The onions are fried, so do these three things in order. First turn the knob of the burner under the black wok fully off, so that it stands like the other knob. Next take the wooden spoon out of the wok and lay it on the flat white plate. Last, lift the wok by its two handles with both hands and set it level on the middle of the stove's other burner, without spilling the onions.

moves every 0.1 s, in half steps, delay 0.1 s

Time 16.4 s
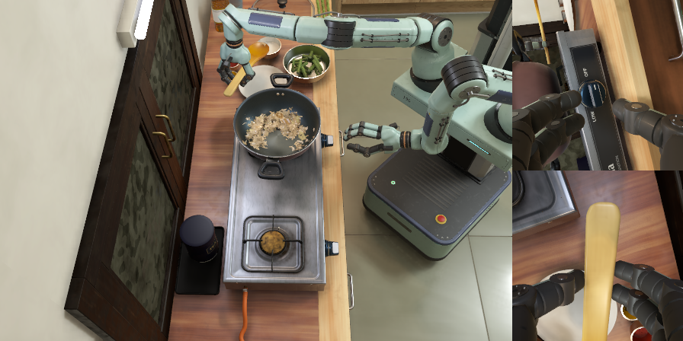C557 R453854584496600495413499548027t500476676i515526678m485526678e540777559 L557866521407529524525595480034t500529677i515472678m485473678e620758492

R498578489504520496500
R500552489503514497500
R502532493501508499500
R502514496
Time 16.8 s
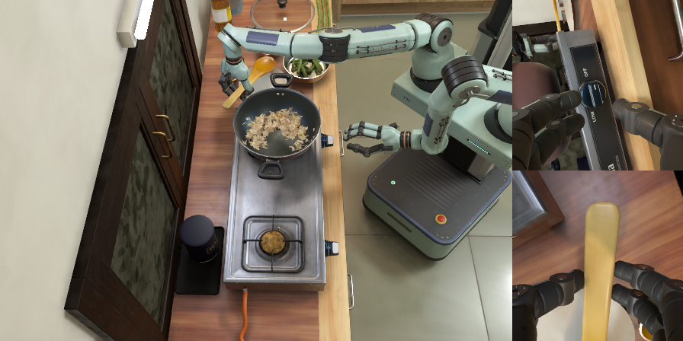C557 R453867582498600497419500558027t500475676i515526677m485525678e538786556 L557866521407529524525595480034t500529677i515472678m485473678e620758492

hold
hold
hold
hold
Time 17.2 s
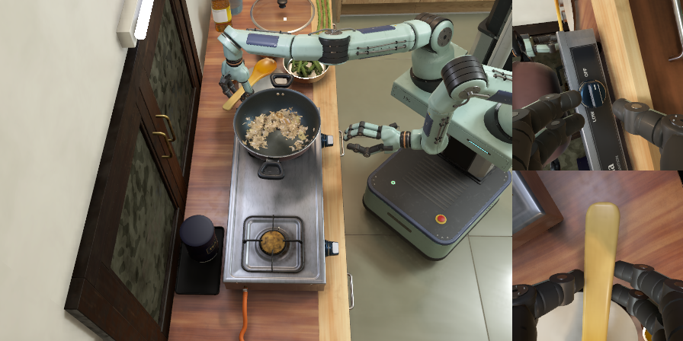C557 R453868582498600497419500558027t500475676i515526677m485525678e538786556 L557866521407529524525595480034t500529677i515472678m485473678e620758492

R501506499501502499500
R500514497
R502524496503500497500
R502528496
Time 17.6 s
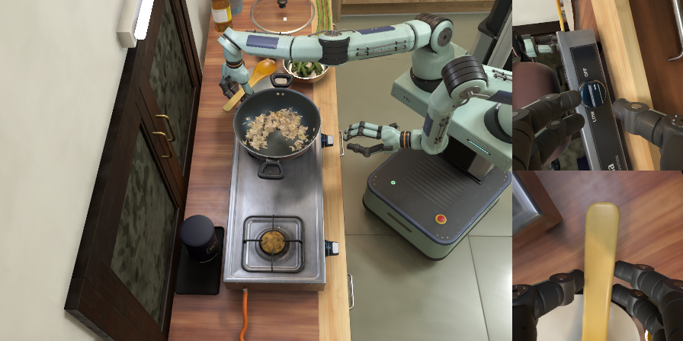C557 R453870582499600498419500559027t500475676i515526677m485525678e538788556 L557866520407529524525595480034t500529677i515472678m485473678e620758492

R500526497
R500520497
R501512499
R501508499
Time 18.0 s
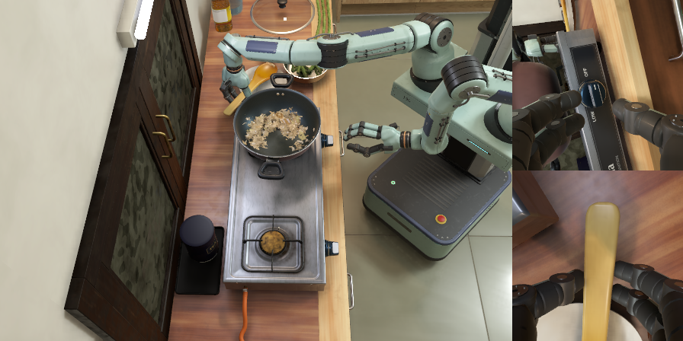C557 R453875581499600498419500559027t500475676i515526677m485525678e537790556 L557866521407529524525595480034t500529677i515472678m485473678e620758492

hold
hold
hold
Rt500518494i500484495m500484495 L496494493500498500500t500501500i500499500m500498500
R500500500t500506498i500495498m500494498 L489486483503496500500t500505500i500496500m500495500
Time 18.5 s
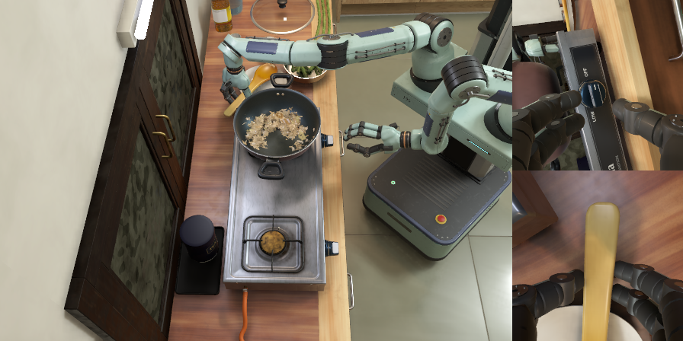C557 R453876581499600498419500558027t500475676i515526678m485525678e537791556 L557866520407529524525595480034t500529677i515472678m485473678e620757492

Rt500499500i500501500m500501500 L480474467503494500500t500507500i500493500m500492500
R500498500 L471464451503492500500e524466494
R500494500i500501500m500501500 L460452433504488502500
R500490500t500500499m500501500 L453444423504486502500
